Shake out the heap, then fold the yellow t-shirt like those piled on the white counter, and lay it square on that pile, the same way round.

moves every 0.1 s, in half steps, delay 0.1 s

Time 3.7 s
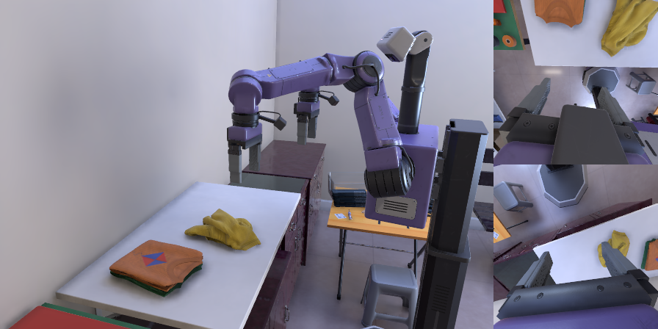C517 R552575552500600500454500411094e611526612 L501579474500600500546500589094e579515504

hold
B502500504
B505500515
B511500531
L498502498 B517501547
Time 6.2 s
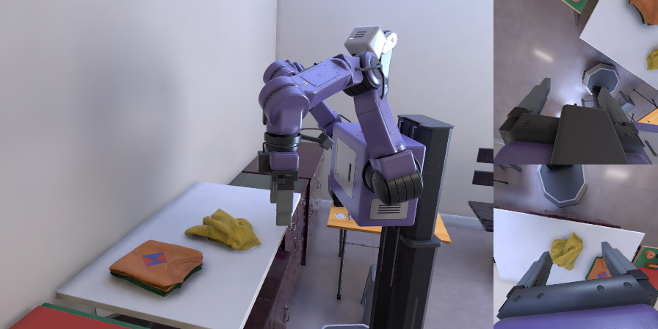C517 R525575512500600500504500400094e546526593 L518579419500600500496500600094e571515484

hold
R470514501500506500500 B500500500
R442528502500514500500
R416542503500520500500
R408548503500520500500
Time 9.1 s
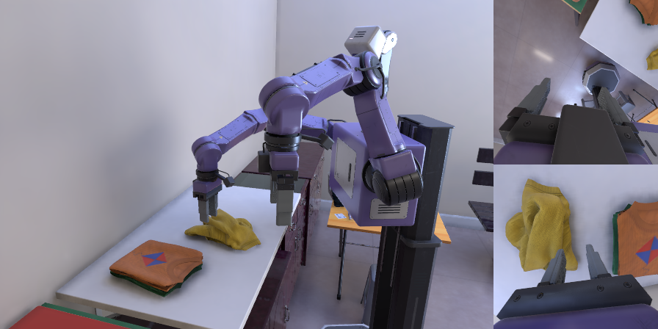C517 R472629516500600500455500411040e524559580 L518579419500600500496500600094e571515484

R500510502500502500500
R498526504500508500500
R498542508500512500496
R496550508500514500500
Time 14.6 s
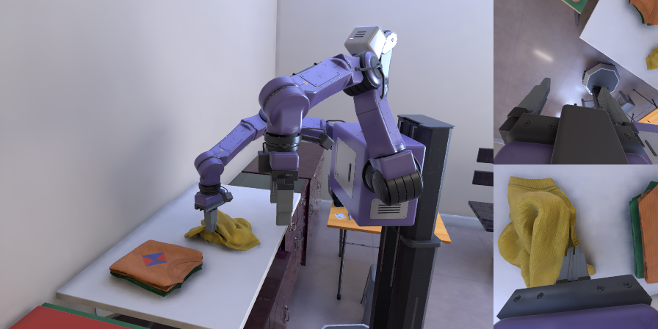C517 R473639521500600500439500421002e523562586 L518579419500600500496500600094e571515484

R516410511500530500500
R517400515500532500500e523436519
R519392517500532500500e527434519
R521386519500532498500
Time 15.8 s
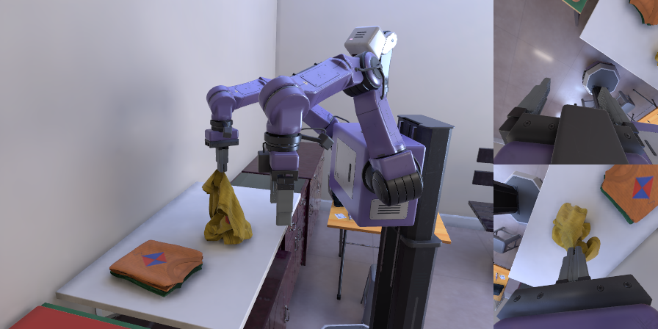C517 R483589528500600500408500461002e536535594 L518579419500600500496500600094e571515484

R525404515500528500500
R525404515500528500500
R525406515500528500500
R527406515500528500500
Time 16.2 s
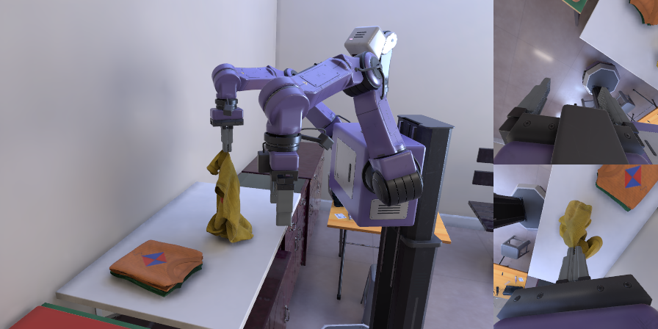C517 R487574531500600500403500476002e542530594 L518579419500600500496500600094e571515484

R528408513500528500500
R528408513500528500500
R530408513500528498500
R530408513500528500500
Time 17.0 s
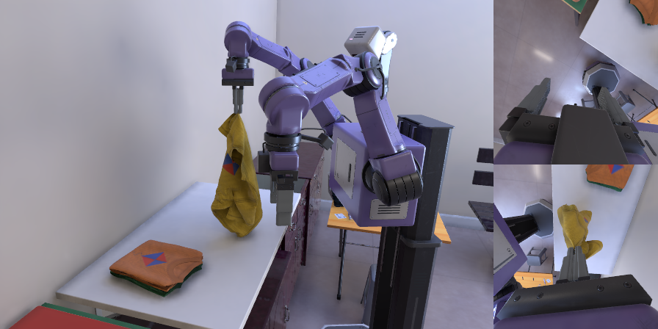C517 R496545535500600500400500507002e553521589 L518579419500600500496500600094e571515484

R532416513502528498500
R528428511502524500500
R524442509502520500500
R518458507500514500500e527490461
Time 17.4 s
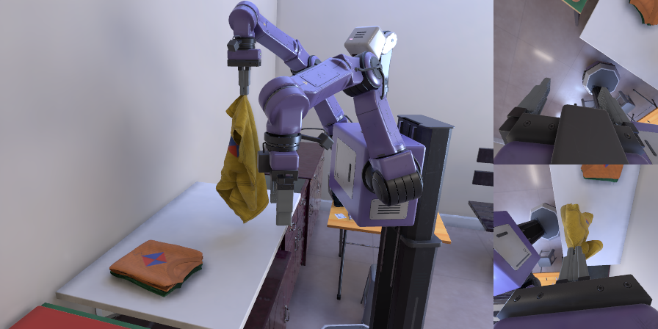C517 R501532537500600500402500521002e558519582 L518579419500600500496500600094e571515484

R512470504500510500500e538490449
R508480504e536492453
R504488502500504502500
hold
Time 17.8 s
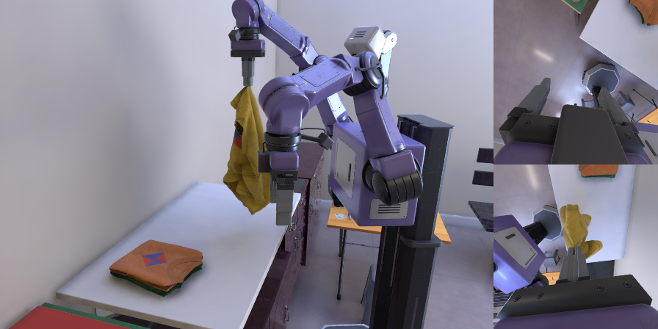C517 R503527538500600500404500527002e563517575 L518579419500600500496500600094e571515484

hold
hold
hold
hold
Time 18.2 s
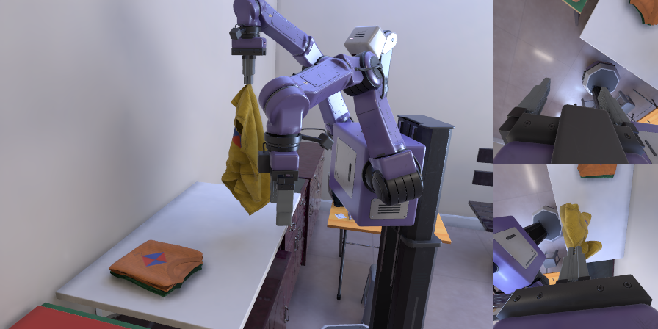C517 R503527538500600500404500527002e563517575 L518579419500600500496500600094e571515484

hold
hold
hold
hold
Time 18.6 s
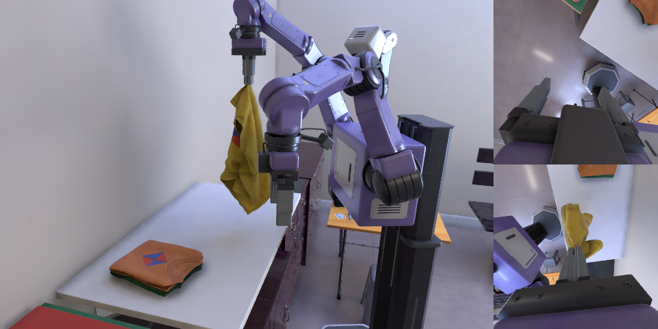C517 R503527538500600500404500527002e563517575 L518579419500600500496500600094e571515484

hold
hold
hold
hold
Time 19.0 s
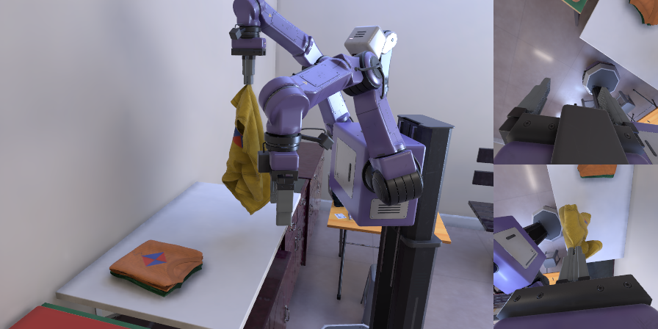C517 R503527538500600500404500527002e563517575 L518579419500600500496500600094e571515484

hold
hold
hold
hold
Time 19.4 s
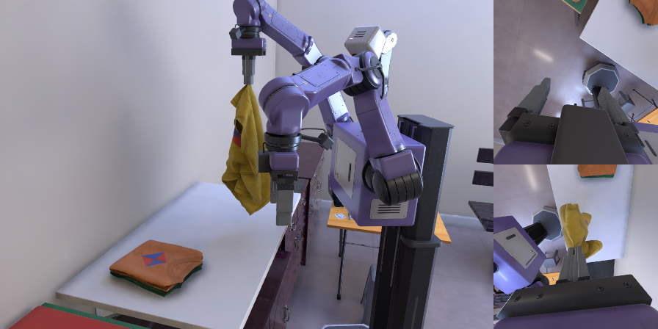C517 R503527538500600500404500527002e563517575 L518579419500600500496500600094e571515484

hold
hold
hold
hold
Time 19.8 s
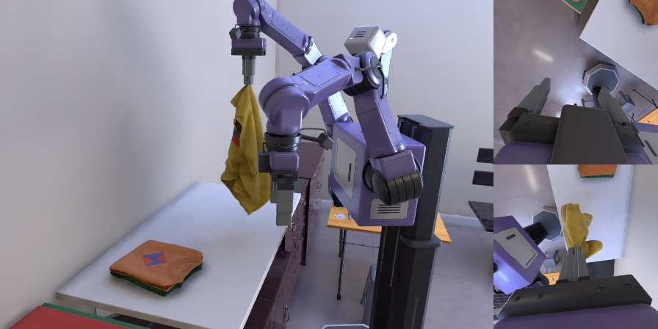C517 R503527538500600500404500527002e563517575 L518579419500600500496500600094e571515484

hold
hold
hold
hold
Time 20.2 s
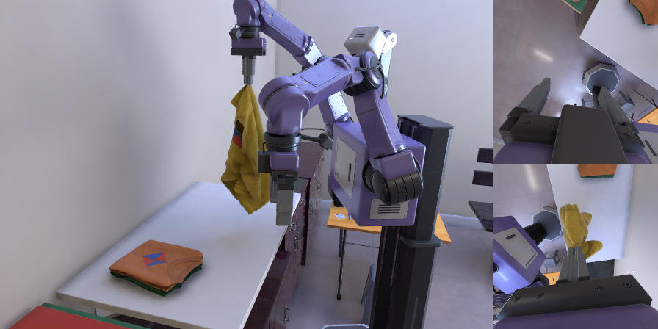C517 R503527538500600500404500527002e563517575 L518579419500600500496500600094e571515484

hold
hold
hold
hold
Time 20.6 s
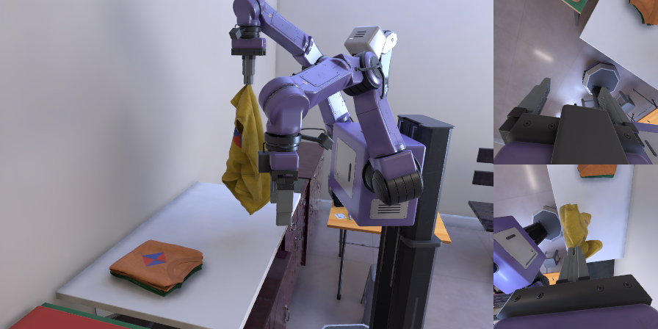C517 R503527538500600500404500527002e563517575 L518579419500600500496500600094e571515484

hold
hold
B500500498
B500500488
B500500471
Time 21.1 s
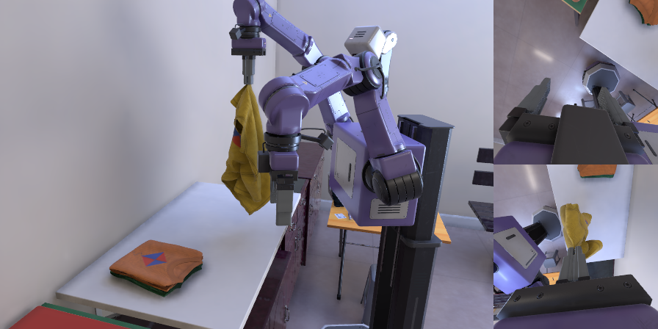C517 R503527539500600500404500528002e563517575 L517579420500600500497500600094e571515484

L498500504 B500500452
R500500506 B500500438
R500500508 B500500431
L498498504 B500500429
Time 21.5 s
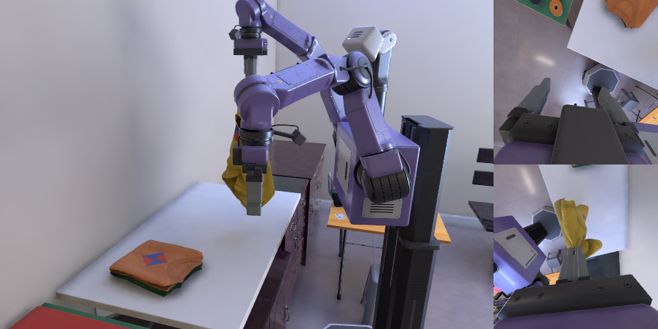C517 R505527556500600500409500543002e571517582 L501579436500600500512500599094e564515491

B500500434
B500500443
L502500498 B500500459
B500500477
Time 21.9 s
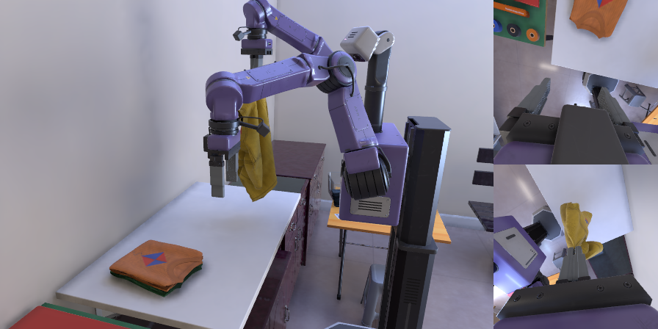C517 R511527573500600500418500557002e580517589 L487579456500600500528501596094e558515499

R500500496 L502500496
L502500494
R500500494
hold
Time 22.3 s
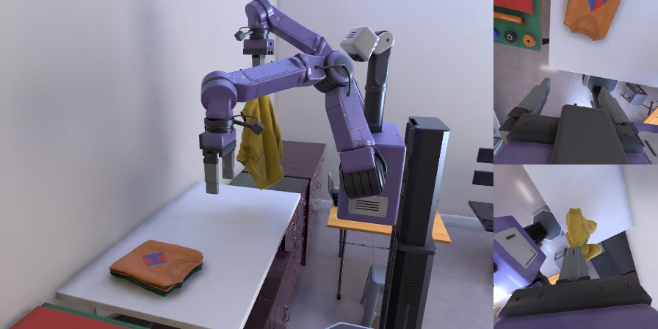C517 R511527574500600500418500558002e580517589 L486579457500600500530500596094e558515500

hold
hold
hold
hold
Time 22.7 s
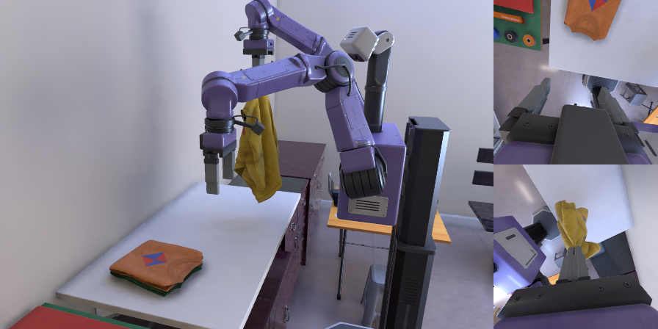C517 R511527574500600500418500558002e580517589 L486579457500600500529500596094e558515500

hold
hold
hold
hold
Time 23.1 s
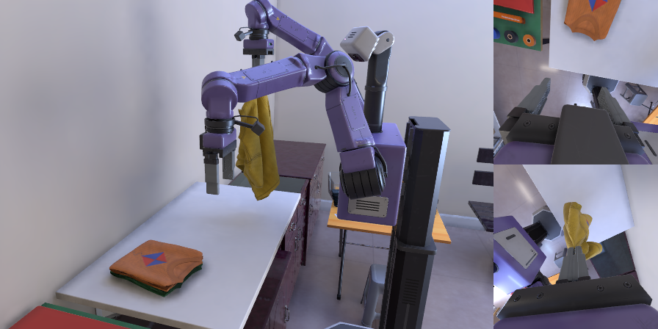C517 R511527574500600500418500558002e580517589 L486579457500600500529500596094e558515500

hold
hold
hold
hold
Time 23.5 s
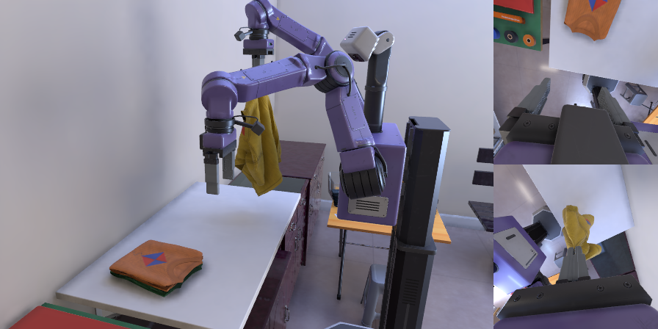C517 R511527574500600500418500558002e580517589 L486579457500600500529500596094e558515500

hold
hold
hold
hold
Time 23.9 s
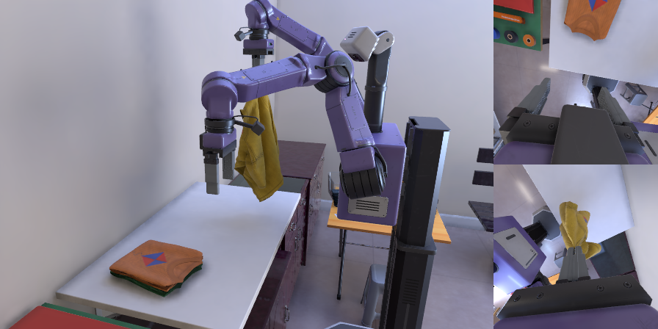C517 R511527574500600500418500558002e580517589 L486579457500600500529500596094e558515500

hold
hold
hold
hold
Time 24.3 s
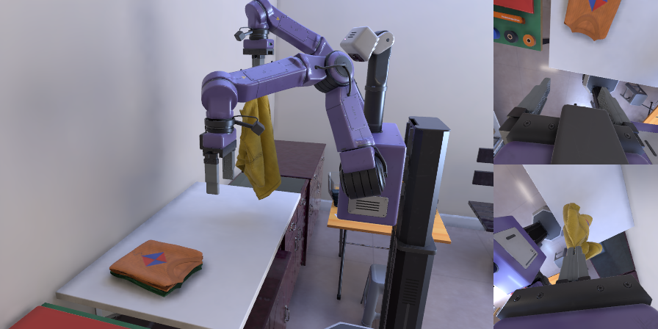C517 R511527574500600500418500558002e580517589 L486579457500600500529500596094e558515500

hold
hold
hold
hold
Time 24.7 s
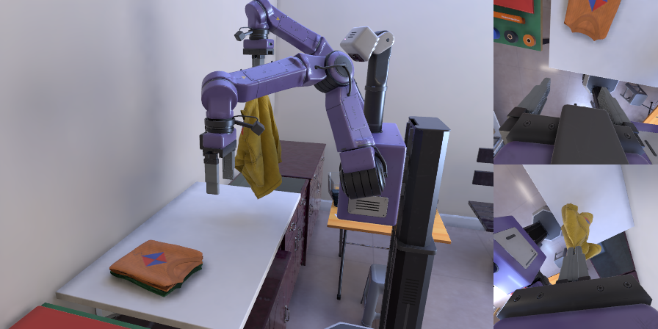C517 R511527574500600500418500558002e580517589 L486579457500600500529500596094e558515500

hold
hold
hold
hold
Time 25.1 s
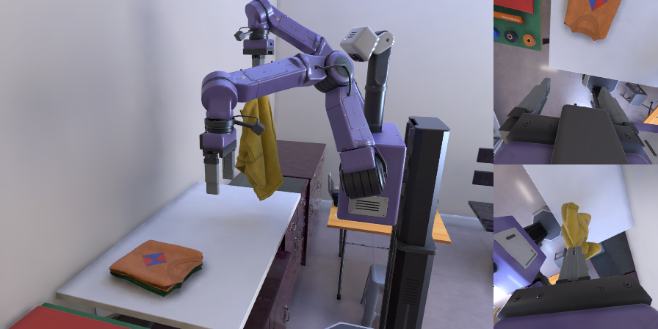C517 R511527574500600500418500558002e580517589 L486579457500600500529500596094e558515500

hold
hold
hold
hold
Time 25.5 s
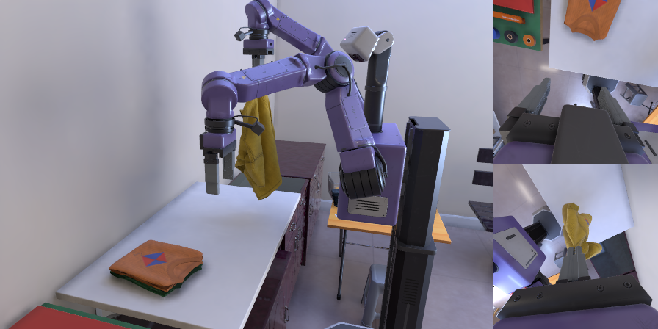C517 R511527574500600500418500558002e580517589 L486579457500600500529500596094e558515500

hold
hold
hold
hold
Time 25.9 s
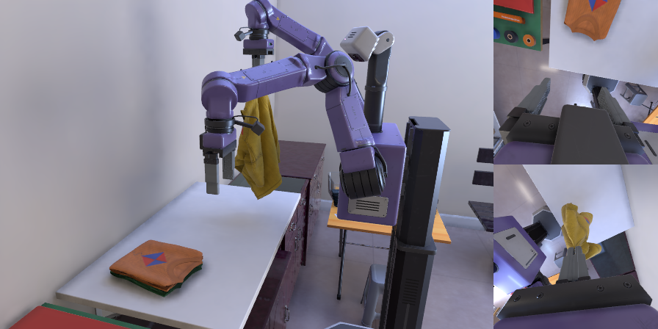C517 R511527574500600500418500558002e580517589 L486579457500600500529500596094e558515500

hold
hold
hold
hold
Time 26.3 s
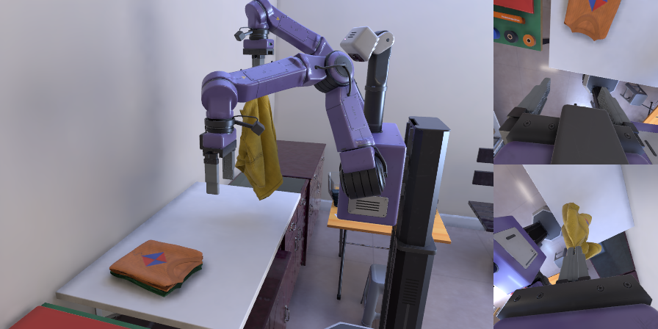C517 R511527574500600500418500558002e580517589 L486579457500600500529500596094e558515500

hold
hold
hold
hold
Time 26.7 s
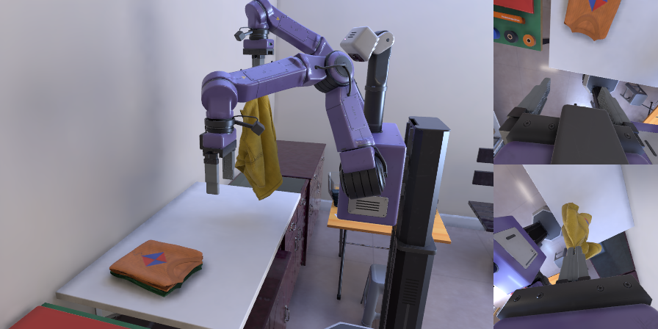C517 R511527574500600500418500558002e580517589 L486579457500600500529500596094e558515500

hold
hold
hold
hold
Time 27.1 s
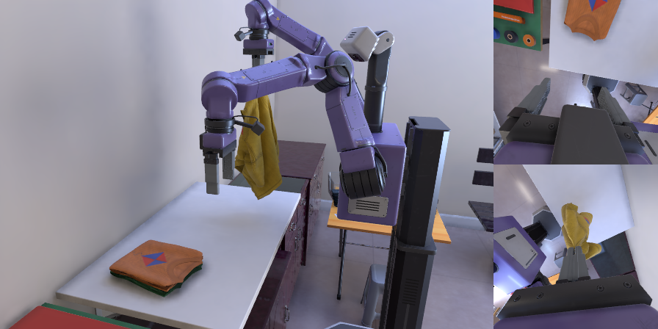C517 R511527574500600500418500558002e580517589 L486579457500600500529500596094e558515500

hold
hold
hold
hold
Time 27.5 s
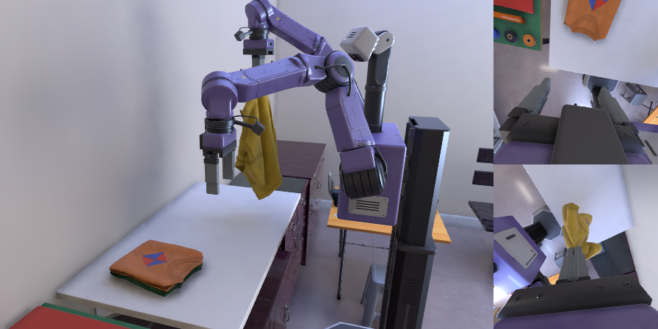C517 R511527574500600500418500558002e580517589 L486579457500600500529500596094e558515500

hold
hold
hold
hold
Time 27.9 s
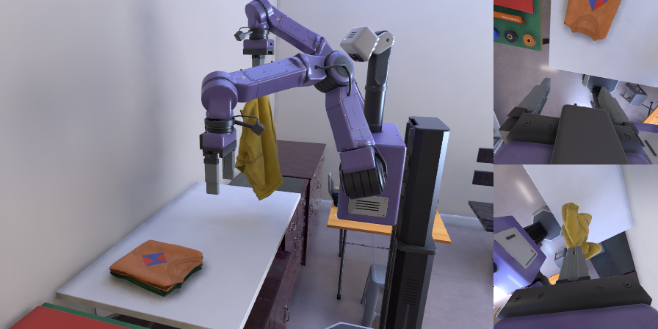C517 R511527574500600500418500558002e580517589 L486579457500600500529500596094e558515500

hold
hold
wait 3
L506500512508490492500
L509500524516480487500
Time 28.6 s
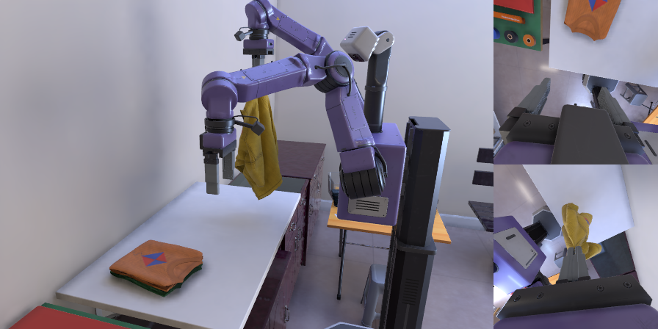C517 R511527574500600500418500558002e580517589 L486579457500600500529500596094e558515500

L513502536523470481500
L515502541525466479500
L514502543527466479500
L514500545527466479500
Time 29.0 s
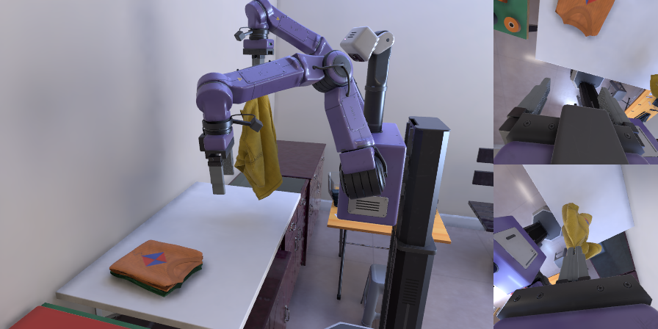C517 R511527574500600500418500558002e580517589 L488579463510599514511485598094e556515496

L514500547527466479500
L512500546527466477500
L512500548527466477500
L512502548527466477500e495496474
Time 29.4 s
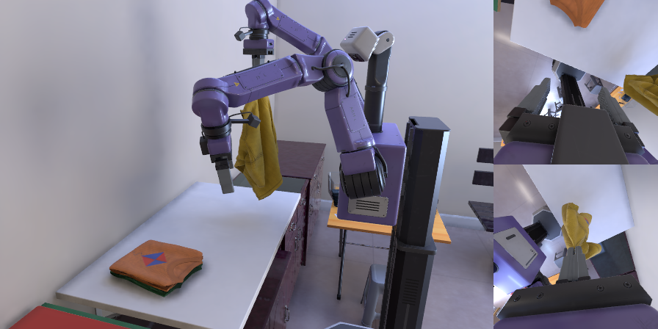C517 R511527574500600500418500558002e580517589 L490579471517594531490471595094e555514491

L512502548527466479500e499498480
L512502550527466479500e496500490
L512500550527466479500e496502496
L512500550527468479500e498500494
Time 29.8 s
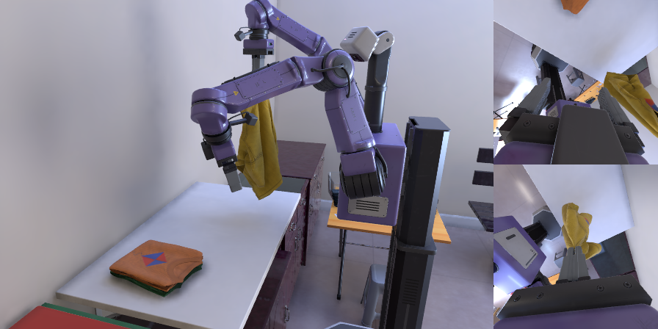C517 R511527574500600500418500558002e580517589 L492580478520586547469460586094e554514489

L510500550527466479500e502498490
L510500552527468477496e502496490
L512500552525472473500e498498486
L514500553523478467496e495498478
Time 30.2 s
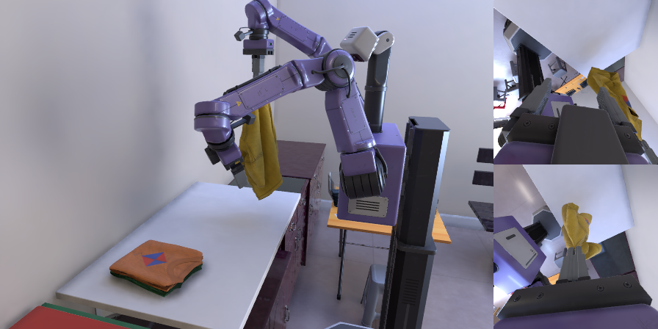C517 R511527574500600500418500558002e580517589 L494580487521575563449454572090e555513487

L516500553521482463500e491500470
L516500553521484461495e489500464
L514500553521484459500e489502464
L516500555521484459496e487502464
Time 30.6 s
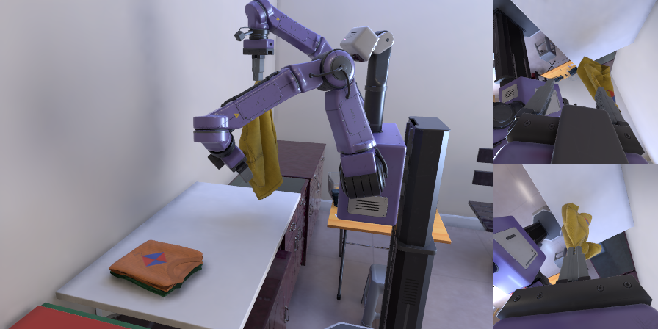C517 R511527574500600500418500558002e580517589 L496580495528562573433458561081e553513483

L514500555521484459500e487504466
L514500557521484461496e489504468
L514500557521484461500e487506470
L514502557521484461496e487506474
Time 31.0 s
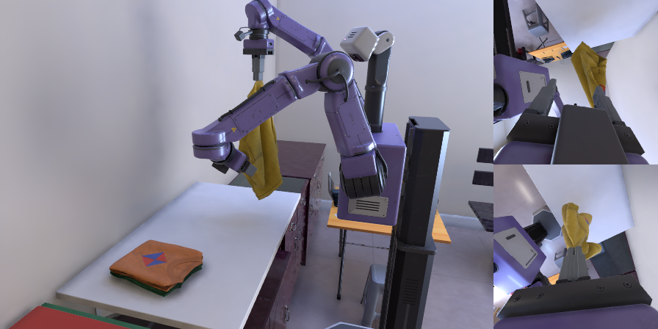C517 R511527574500600500418500558002e580517589 L499580504534546582420469550073e551514477

L514502559521484461500e485506475
L512502558521482459495e485506477
L512502558521484459500e485508479
L512502560521484459496e483508481
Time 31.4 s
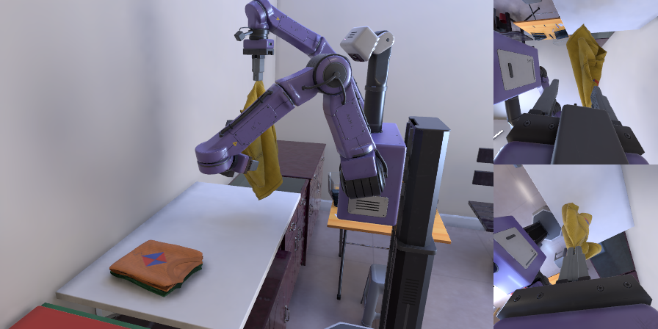C517 R511527574500600500418500558002e580517589 L501580513534528590410483540064e549515474

L512504560521484461500e483510483
L510502558521484463500e483508485
L509502540515488473500
L505500522
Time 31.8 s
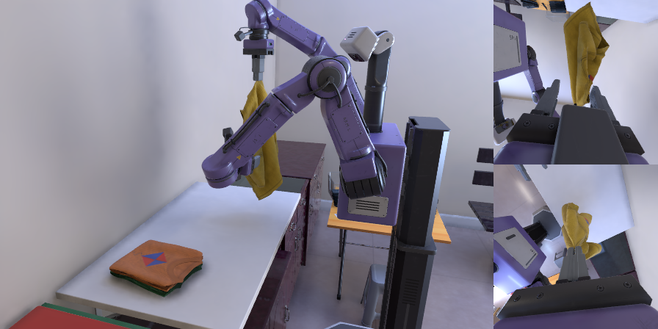C517 R511527574500600500418500558002e580517589 L503581523531511595405498531060e546516471

hold
hold
hold
L505514526500496500496
L508528552500492500492
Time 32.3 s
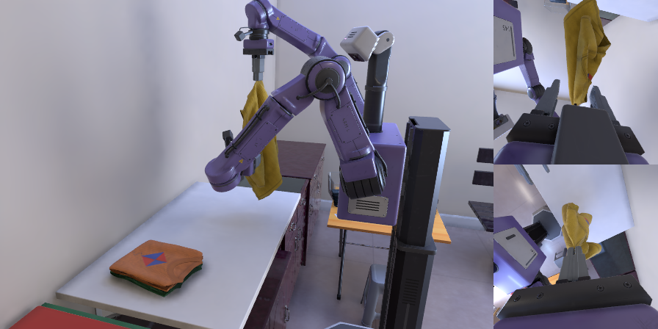C517 R511527574500600500418500558002e580517589 L503581523530509595405500530060e546517471

L511538574500490500500e492502552
L513538579500488500496e492504556
L511536574500488500500
L512532568500488500496
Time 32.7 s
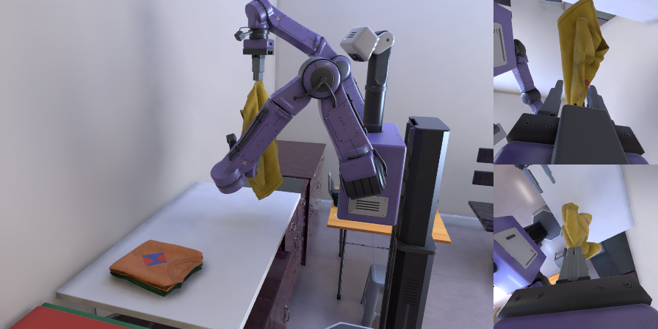C517 R511527574500600500418500558002e580517589 L505586534525509596403500525048e544517479

L510526560500488500500
L508518556500488500500e505500536
L508512550
L508508548
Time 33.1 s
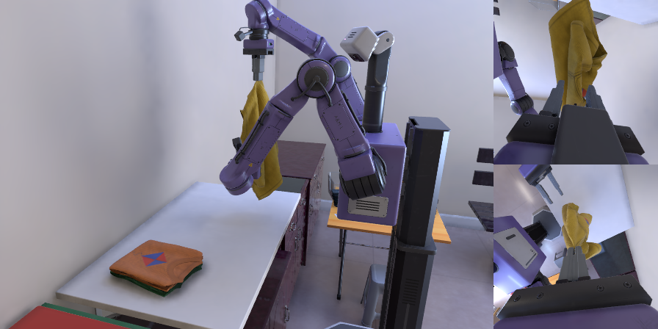C517 R511527574500600500418500558002e580517589 L506590544518508598402500518044e544517485

L508506544
L507504540
L505504536
L507502534e503502522
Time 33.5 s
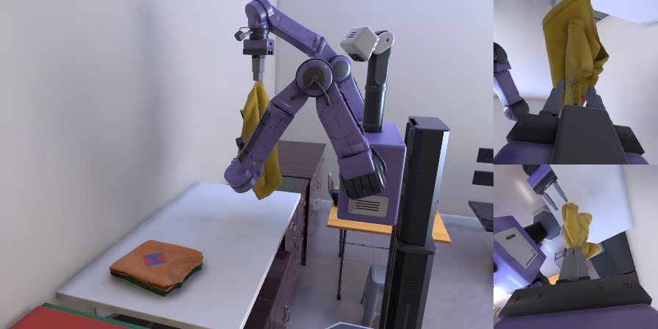C517 R511527574500600500418500558002e580517589 L507591551517508598402500517044e544518488

L505502530
L505500526
L503500516
hold
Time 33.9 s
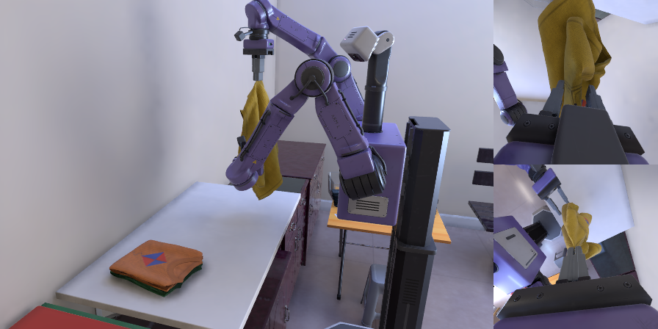C517 R511527574500600500418500558002e580517589 L508592556517509598402500517044e545518491

hold
L500500500
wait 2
L500500500500500500489
hold
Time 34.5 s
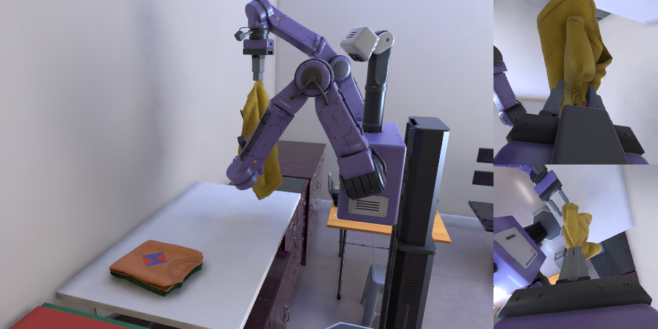C517 R511527574500600500418500558002e580517589 L508592557517509598402500517044e545518491

hold
hold
L500500500500500500489
hold
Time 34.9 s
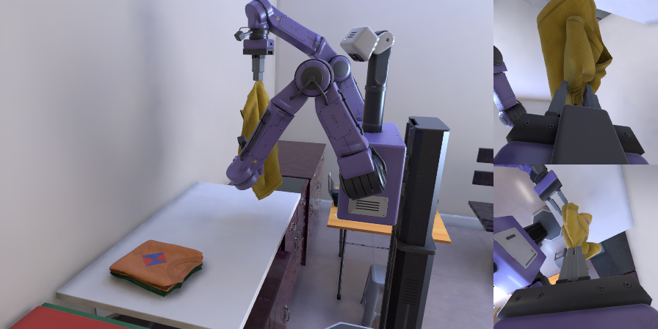C517 R511527574500600500418500558002e580517589 L508592557517509598402500517022e545518491

hold
hold
L500500500500500500490
hold
L502500500500500500497
